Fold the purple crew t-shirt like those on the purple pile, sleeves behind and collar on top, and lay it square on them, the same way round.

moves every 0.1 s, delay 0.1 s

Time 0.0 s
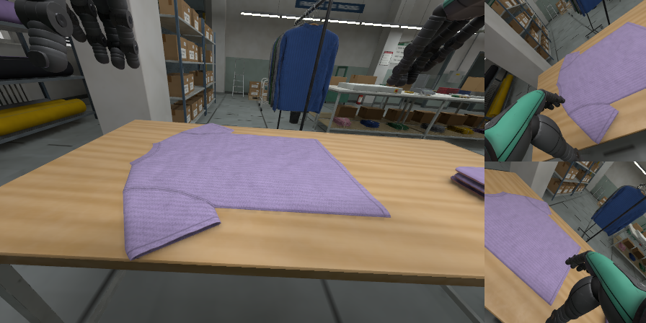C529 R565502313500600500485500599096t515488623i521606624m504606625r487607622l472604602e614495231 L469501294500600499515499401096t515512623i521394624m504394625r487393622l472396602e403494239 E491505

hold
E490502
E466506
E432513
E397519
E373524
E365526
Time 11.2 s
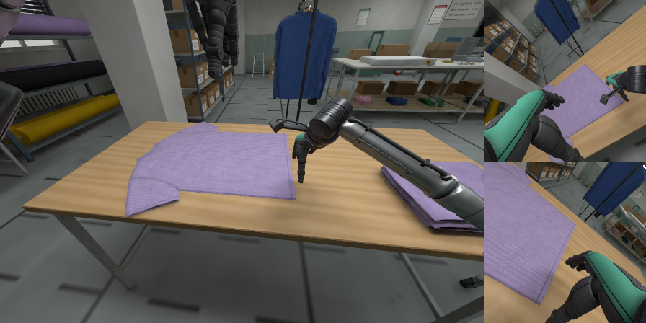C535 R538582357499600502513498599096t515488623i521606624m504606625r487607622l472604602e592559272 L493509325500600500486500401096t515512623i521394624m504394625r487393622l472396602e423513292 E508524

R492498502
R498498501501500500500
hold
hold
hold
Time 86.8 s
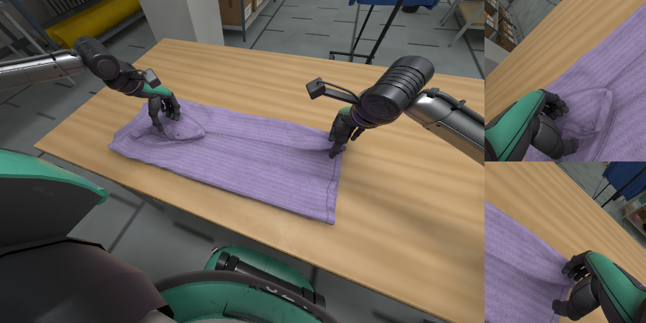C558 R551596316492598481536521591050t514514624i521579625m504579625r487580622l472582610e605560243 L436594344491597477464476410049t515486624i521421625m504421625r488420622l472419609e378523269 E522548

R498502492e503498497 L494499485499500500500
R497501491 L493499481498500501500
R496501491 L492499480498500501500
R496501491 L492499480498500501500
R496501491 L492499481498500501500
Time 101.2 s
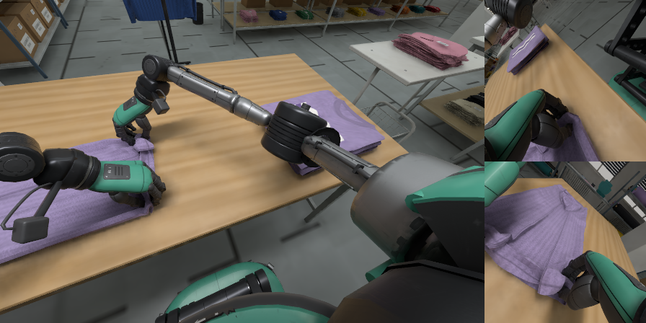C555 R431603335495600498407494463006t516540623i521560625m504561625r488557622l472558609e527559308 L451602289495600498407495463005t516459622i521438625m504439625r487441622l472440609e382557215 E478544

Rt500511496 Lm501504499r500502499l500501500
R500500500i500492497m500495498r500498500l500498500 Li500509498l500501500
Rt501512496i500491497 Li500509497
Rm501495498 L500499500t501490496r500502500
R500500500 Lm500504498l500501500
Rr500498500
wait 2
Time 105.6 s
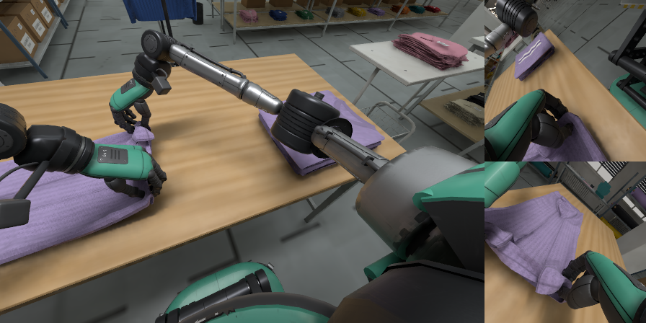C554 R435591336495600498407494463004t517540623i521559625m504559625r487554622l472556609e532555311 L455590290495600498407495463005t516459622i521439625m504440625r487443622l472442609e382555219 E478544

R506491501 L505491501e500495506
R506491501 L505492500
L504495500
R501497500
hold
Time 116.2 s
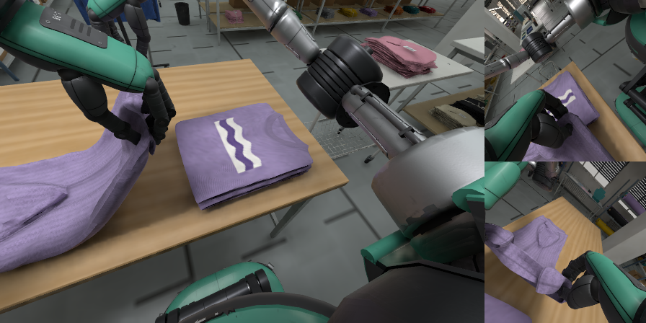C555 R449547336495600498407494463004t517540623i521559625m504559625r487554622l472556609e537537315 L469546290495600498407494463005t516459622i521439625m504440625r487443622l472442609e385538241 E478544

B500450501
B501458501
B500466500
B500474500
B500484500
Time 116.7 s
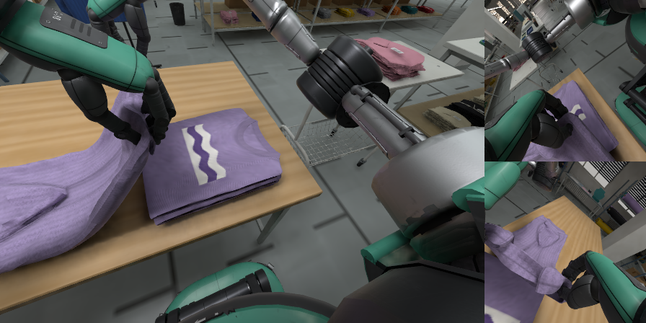C555 R449547336495600498407494463004t517540623i521559625m504559625r487554622l472556609e538537316 L469546290495600498407494463005t516459622i521439625m504440625r487443622l472442609e387538242 E478544

hold
hold
hold
hold
hold
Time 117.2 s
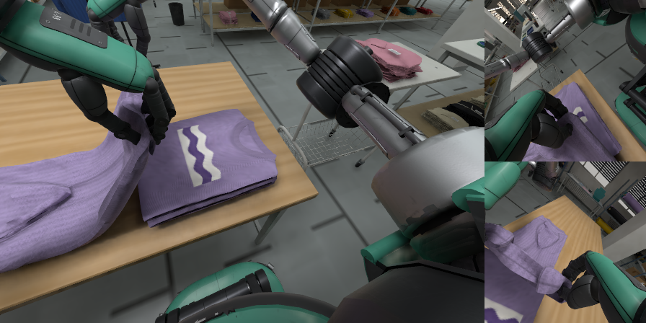C554 R449547336495600498407495463004t517540623i521559625m504559625r487554622l472556609e541537317 L469546290495600498407495463005t516459622i521439625m504440625r487443622l472442609e389538243 E478544

hold
hold
hold
hold
hold
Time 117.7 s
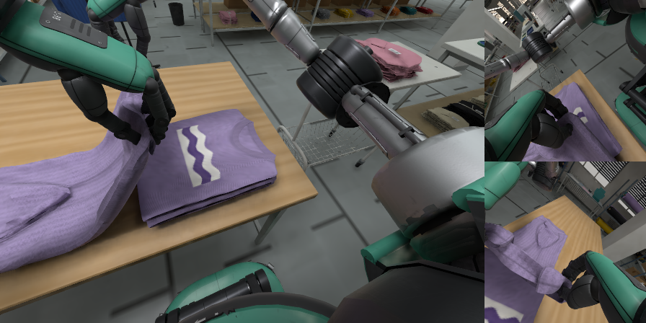C555 R449547336495600498407495463004t517540623i521559625m504559625r487554622l472556609e540537316 L469546290495600498407494463005t516459622i521439625m504440625r487443622l472442609e389538243 E478544

R506494500 L506494501
R511488501 L511488502
R514486503 L515486502
R514489503 L516489503
R514492503 L515492504
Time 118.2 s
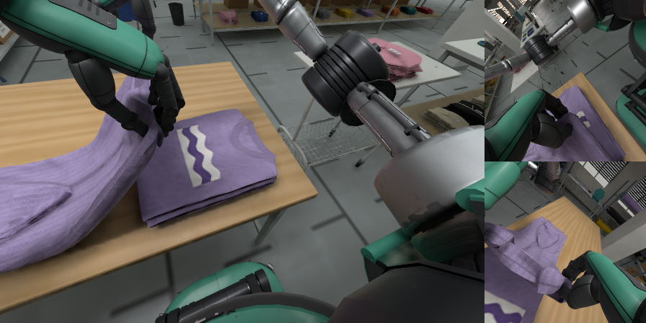C555 R453543337495600498407495463004t517540623i521559625m504559625r487554622l472556609e542536317 L473542291495600498407494463005t516459622i521439625m504440625r487443622l472442609e391536246 E478544

R514493504 L515493504501499500500
R515496505500499500500 L515496504
R515498504 L515498505
R516500505 L516500506
R516502506 L517502506
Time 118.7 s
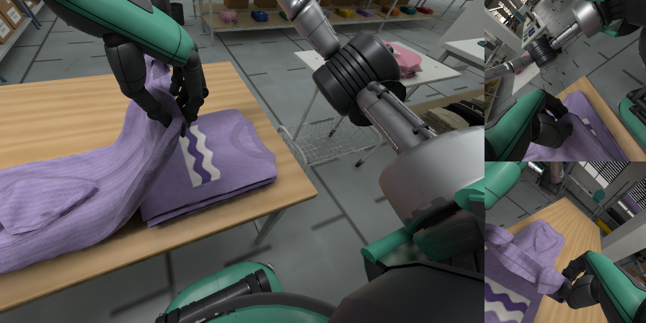C555 R461541339495600498408494462004t517540623i521559625m504559625r487554622l472556609e547536317 L481540293495600498408494462005t516459622i521439625m504440625r487443622l472442609e396534253 E478544

R517506507 L517506507
R517510507 L517510507
R517513508 L517513507
R517515508 L517515508
R517516508500499500500 L518516509500499499500
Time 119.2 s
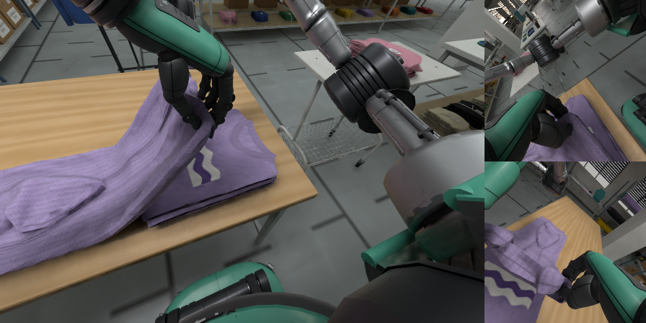C555 R469545343495600498407494462004t517540623i521559625m504559625r487554622l472556609e553539317 L490545297495600498408494462005t516459622i521439625m504440625r487443622l472442609e401534258 E478544

R517517508 L518517508
R517518508 L517518508e509503507
R516519508e515507497 L516519507
R516520507e515507497 L515520507
R516520507 L515520507
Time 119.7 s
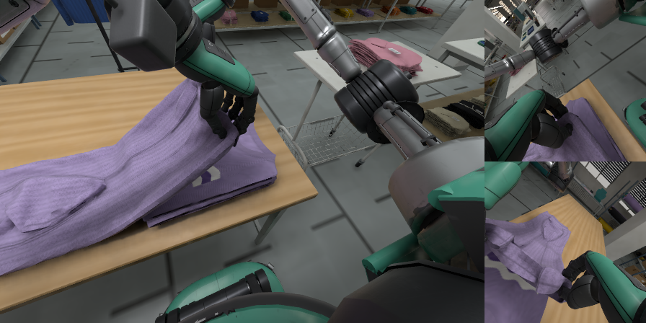C555 R478555347495600498408494462004t517540623i521559625m504559625r487554622l472556609e560544316 L498554301495600498408495461005t516459622i521439625m504440625r487443622l472442609e406537262 E478544

R515524507 L515524507
R514525508 L515525508
R514527508 L515527508
R514527507500499500500 L514527507
R512526506 L512526506501499500500
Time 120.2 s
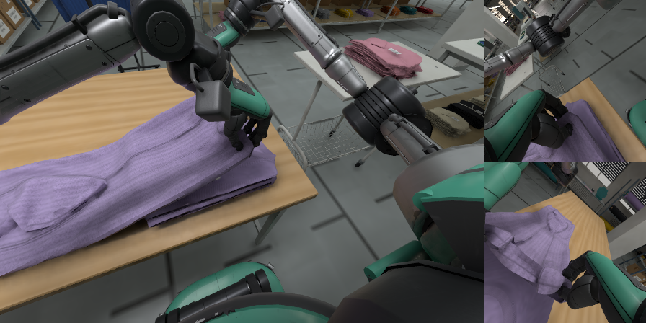C555 R485568351495600498408494461004t517540623i521559625m504559625r487554622l472556609e567549314 L506567305495600498408495461005t516459622i521439625m504440625r487443622l472442609e411542265 E478544

R510525506 L510524505
R508523505 L508522504
R507521504 L506522504
R506520503 L506520504500500500500
R505519503 L505519503
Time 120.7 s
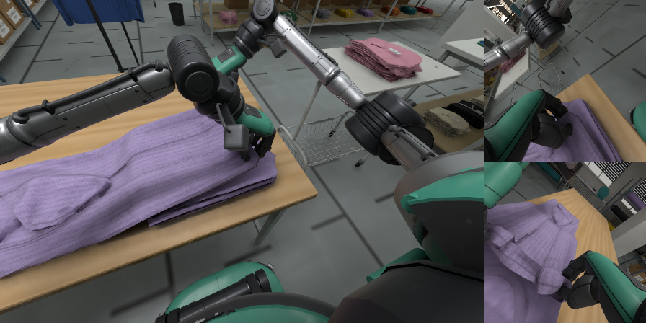C555 R489580354495600498408494461004t517540623i521559625m504559625r487554622l472556609e570554312 L510579308495600498408495460005t516459622i521439625m504440625r487443622l472442609e415547266 E478544

R504517502 L504517502
R503514502500499499500 L502515501
R501512501e502500499 L501512500
R500510500 L500509500500499500500
R500507500 L500507500
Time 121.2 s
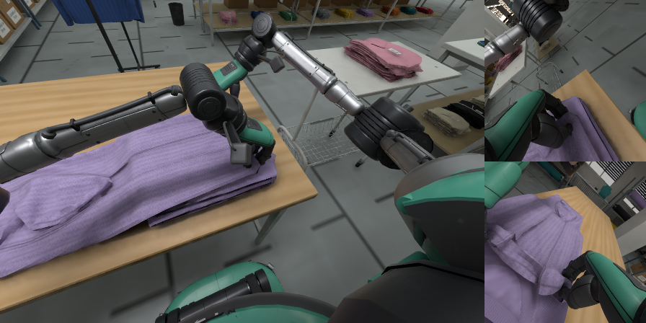C555 R491588355496600497408495460004t517540623i521559625m504559625r487554622l472556609e571556311 L512587309495600498408495460005t516459622i521439625m504440625r487443622l472442609e416551265 E478544

R500505499 L501505500
R500503500 L500503500
hold
hold
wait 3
R501502500 L501502498
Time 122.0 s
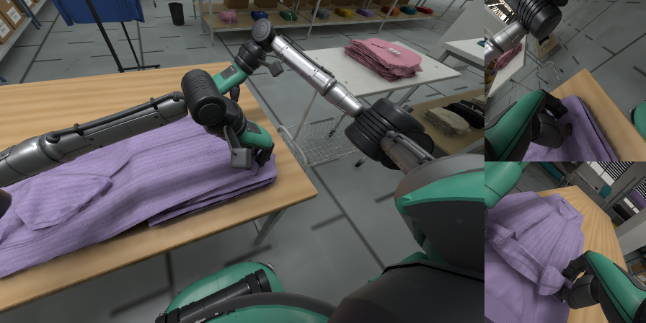C555 R491590355495600497409495460004t517540623i521559625m504559625r487554622l472556609e571557311 L512589309495600498409495459005t516459622i521439625m504440625r487443622l472442609e416552265 E478544

R501503500 L503504497
R501504500 L503504496
R501503500 L502503497t501490497m500503499
Rt500507497i500494498m500497499r500502500l500502500 Lt500494498i500506498m500502499r500499500l500498500
R502501501t499498500i500499499m500501500r500505500l500505500 L502500500t499504501i500501499m500499500r500495500l500494500
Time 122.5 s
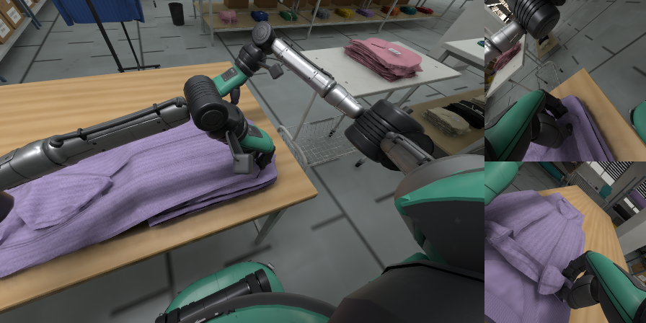C555 R491591355495600497409495460004t517540623i521559625m504559625r487554622l472556609e571557310 L513590308495600498409494459005t516459622i521439625m504440625r487443622l472442609e417553265 E478544

Rt498489501i500505500m500506500r500509500l500509500 L503500501t499511502i500497500m500496501r500492500l500492500e501496502
R503500501t498492501i500503500m500503500r500506500l500506500 L503500501r500494499
R503500501t499488501i500508500m500508500r500509500l500509500 L503500501t500513501i500493500m500494500r500493500l500493500
R503500501t500495501i500505501m500503501r500504500l501504500 Lt500508501i500498500m500498500r500498500l500497500
R502500501t500491500i499509500m500506500r500507500l501507500 L502500501t500511500i500495500m500494500r500494500l500494500
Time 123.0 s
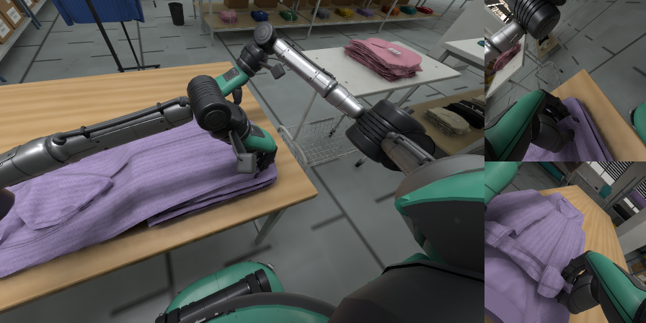C555 R492591355495600497408495460021t515529624i521565625m504566625r487565622l472567609e572557310 L514590308495600498409495459022t515472624i521434625m504435625r487434622l472432609e417552266 E478544

R502500501t500494500i500504500m500502500r500503500l500503500 L503500501i500498500m500497500r500497500l500497500
R503500501t500490500i500506500m500505500r500506500l500506500 L503500501t501510500i500494500m500494500r500494500l501494500
R503500501i500502500m500503500r500503500l500503500 L503500501t501506500i500496500r500497500l501497500
R503500500t500490500i500504500m500506500r500506500l500506500 L502500501t501508500i500494500m500494500r500495500l500495500
R503500500i500502500m500503500r500503500l500503500 L502500501r500496500l500496500
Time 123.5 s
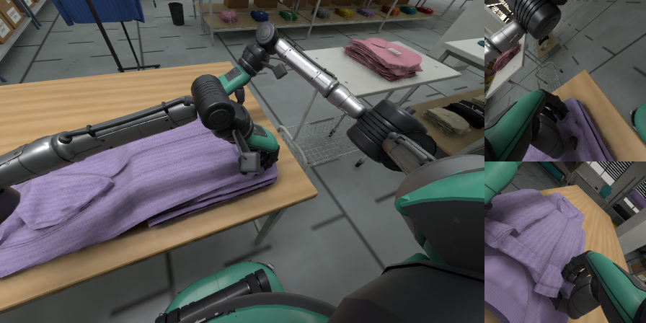C555 R494591356495600498409495460038t515519624i521572625m504571625r487572622l473574609e572557310 L515590309495600498409495459039t515483624i521429625m504429625r487428622l473426609e419552266 E478544

R503500501t500492500i500505500m500505500r500505500l500505500 L502500501t500507500i500494501m500495501r500495500l500495500
R503500501m500504500r500504500l500504500 L503500500i500495501m500496501r500496500l500496500
R502500501t500498500i500505500m500505500r500505500l500505500 L503500500t500505500i500493500m500495500r500495500l500495500
R502500501m500504500r500504500l500504500 L503500501i500494500m500495500
R503500501t500498500i500505500m500505500r500505500l500504500 L503500501t500504500i500492500m500493500r500495500l500496500
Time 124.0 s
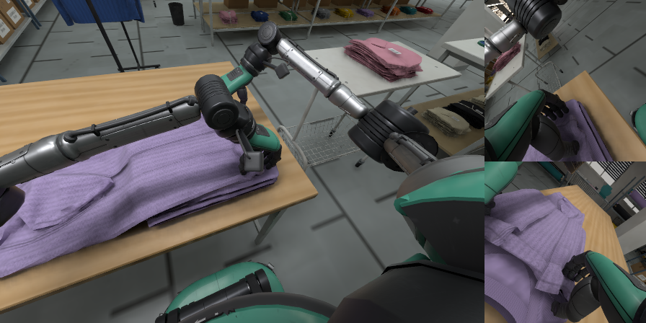C555 R495591356495600497408495460052t515511624i521578625m504578625r487579622l472581609e573557310 L516590309495600498409495459053t515490624i521421625m504422625r487421622l472419609e420552267 E478544

Ri500503500l500503500 L502500501i500496500m500493500l500497500
R503500500t500496500i500504500m500504500r500504500l500503500 L502500501t500504500m500493500r500496500l500497500
R502500500l500503500 L502500501m500497500l500497500
Lt500502500m499500500
Rt500500501 Lt500500499m500501500
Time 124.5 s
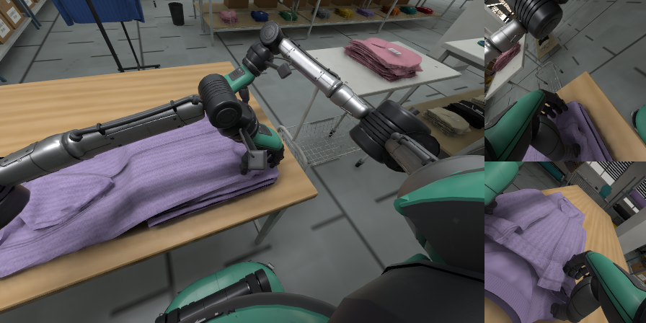C555 R496591357495600497408495460060t515508624i521583625m504584625r487584622l472586609e574557310 L518590310495600498409495459064t515495624i521416625m504414625r487416622l472413609e421552267 E478544

Rt500501500 Lt500499500m500501500
Lt500498500
Lt500498501
Lt500497500
hold
R499499500 Lt500498500
Lt500498500
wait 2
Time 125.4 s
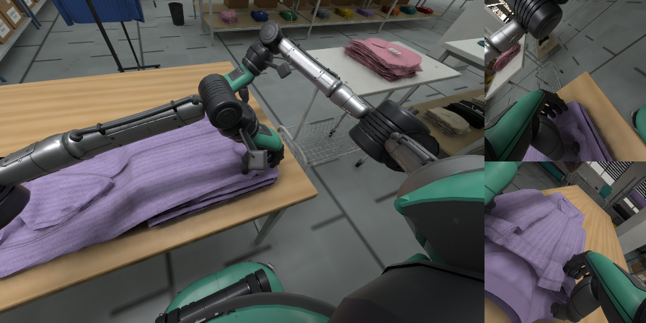C555 R496591357496600497409495460060t515509624i521584625m504584625r487585622l472587609e573557310 L518590310495600498409495459060t515491624i521416625m504415625r487416622l472413609e421552267 E478544

R500496499 L499496499
R500491498 L499491499
R499486498 L498486499
R498483498 L497483499t500500501
R498481498 L496481499t500501500
R498480497 L496481498
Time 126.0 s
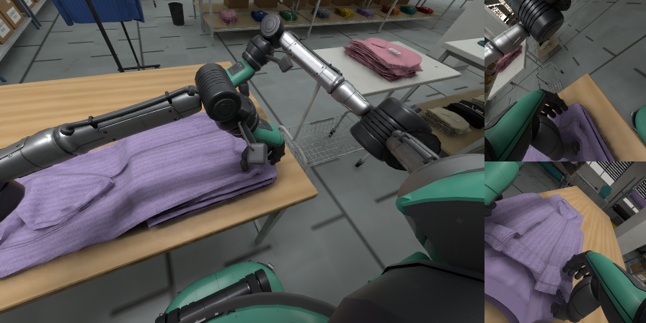C555 R495587356495600497408495460060t515509624i521584625m504584625r487585622l472587609e573556310 L517586309495600498409495459059t515490624i521416625m504415625r487416622l472413609e420550268 E478544

R498481497 L496481498
R499482498 L496482498
R499485498 L497485498
R499488498 L498488499
R499493499
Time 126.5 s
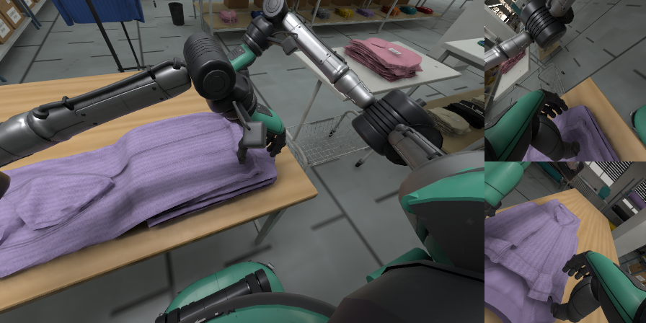C555 R495578355496600498408495460060t515509624i521584625m504584625r487585622l472587609e573553311 L515577308495600498409495459060t515491624i521416625m504415625r487416622l472413609e419547268 E478544

L500498500
hold
hold
R507501497501500498500 L492499500499500502500
R514502494502500496500 L484499501498500505500
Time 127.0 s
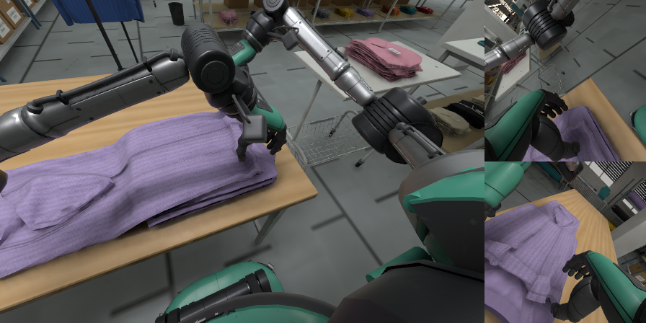C555 R495576355496600498408495460060t515509624i521584625m504584625r487585622l472587609e573552312 L514575308495600498409494459060t515491624i521416625m504415625r487416622l472413609e419546268 E478544

R516503493503500495500 L482501501498500506500
R514504494502500495500 L485503501498500505500
R511506496502500496500 L489504500498500504500
R509507498501500497500 L493505501498500503500
R506508500501500497500 L497507500499500502500
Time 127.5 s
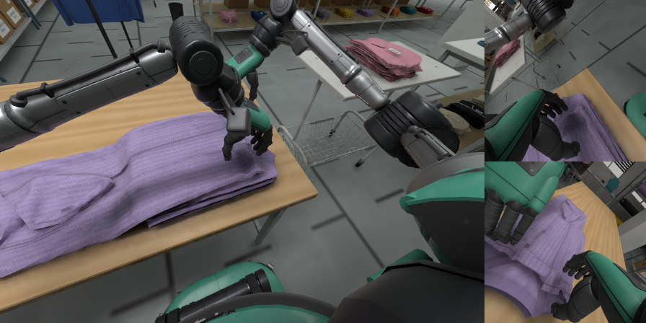C555 R502578352503600502408504460060t515509624i521584625m504584625r487585622l472587609e578552310 L507576309487599494410485460060t515491624i521416625m504415625r487416622l472413609e417544267 E478544

R504509501 L499510500499500502500
R502511501 L500511500
R503511501500500499500 L501512500500500501500
R504511501 L502511500
R504510501e505499498 L502510500e501501500
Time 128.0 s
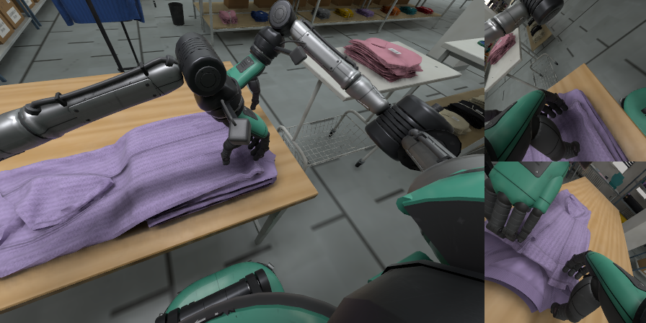C555 R504583353506600502409507460060t515509624i521584625m504584625r487585622l472587609e579554309 L506582309484598493410483460060t515491624i521416625m504415625r487416622l472413609e417546267 E478544

R505509501e505499498 L503509501
R506507502 L504508502
R507506502 L506507502
R506504503 L506504502
R506502503 L506502502
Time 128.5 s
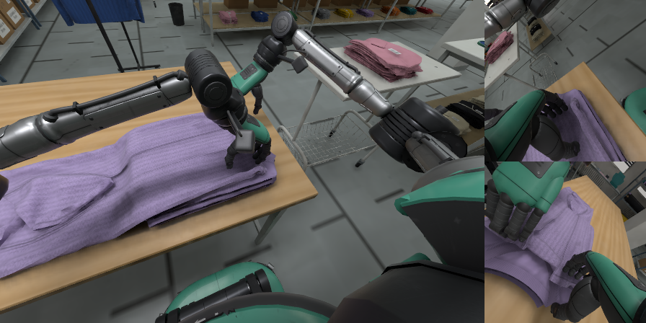C555 R507588354506600502409507460060t515509624i521584625m504584625r487585622l472587609e581554308 L508586310484598493410483460060t515491624i521416625m504415625r487416622l472413609e418547268 E478544

R507501502 L507500502
R506500502 L506500502
R505500502 L505499502
R503498501 L502497501
R501495501 L501495500
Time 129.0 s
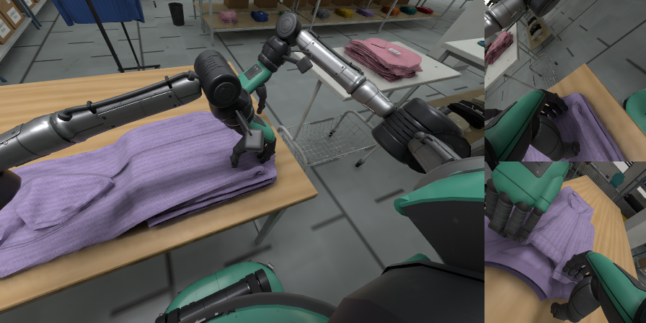C555 R510588355506600502409507460060t515509624i521584625m504584625r487585622l472587609e583554307 L511586311484598493410483460060t515491624i521416625m504415625r487416622l472413609e421547269 E478544

R499490501500500501500 L500490499501500499500
R498486502 L500486499501500498500
R498481502500500501500 L500482499501500497500
R497477502500500501500 L500479498501500497500
R496474503499500502500 L500475498501500497500
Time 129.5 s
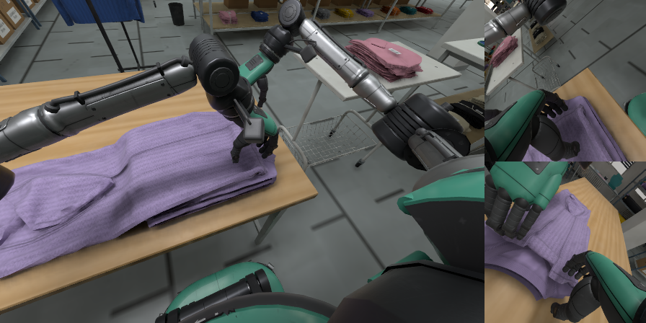C555 R509582356505600502409505460060t515509624i521584625m504584625r487585622l472587609e582552308 L511580311487599494410486460060t515491624i521416625m504415625r487416622l472413609e421546269 E478544

R496474503 L500475498501500497500
R498483502 L499483499
hold
hold
hold
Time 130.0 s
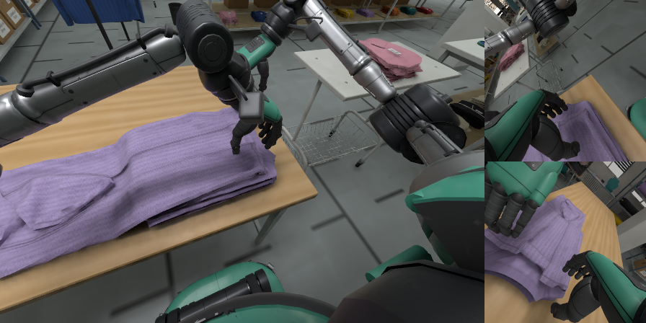C555 R508573357503600501408504460060t515509624i521584625m504584625r487585622l472587609e579549310 L511572310490599495409489460060t515491624i521416625m504415625r487416622l472413609e420543269 E478544

hold
B500501500
B500507500
B500517500
R498499499500500500500 B500530500
B500542500
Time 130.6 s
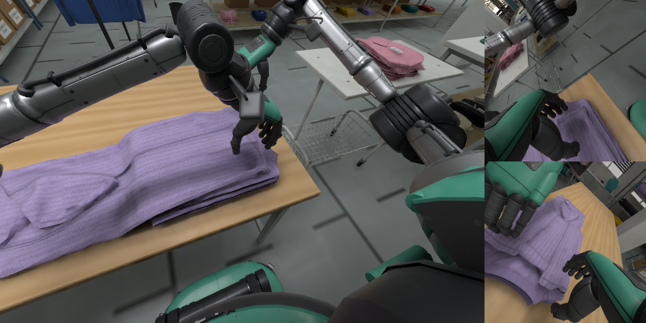C555 R508574357503600501408503460060t515509624i521584625m504584625r487585622l472587609e579549310 L511572310490599495409489460060t515491624i521416625m504415625r487416622l472413609e420543269 E478544

B500552501
B499560501
B499565500
B500568500
L500499499 B500568500
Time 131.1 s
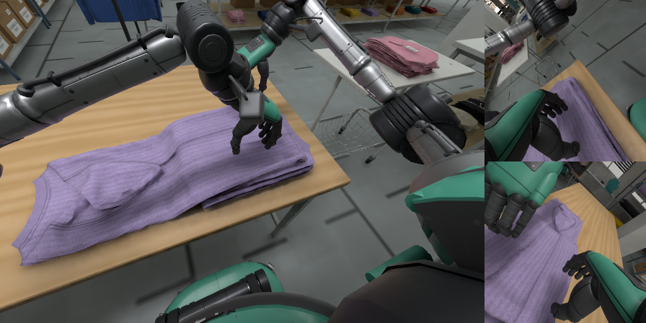C555 R508573357503600501408503460060t515509624i521584625m504584625r487585622l472587609e582549312 L511572310490599495409489460060t515491624i521416625m504415625r487416622l472413609e423543270 E478544

B500566500
R500500500 B500561500
B500553500
B499544500
B499533500
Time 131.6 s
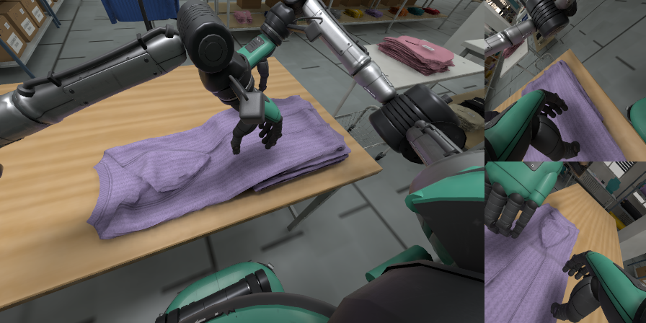C554 R508573357504600501408504460060t515509624i521584625m504584625r487585622l472587609e582549312 L512572310491599496409490460060t515491624i521416625m504415625r487416622l472413609e423543270 E478544

B500521501
hold
hold
hold
hold
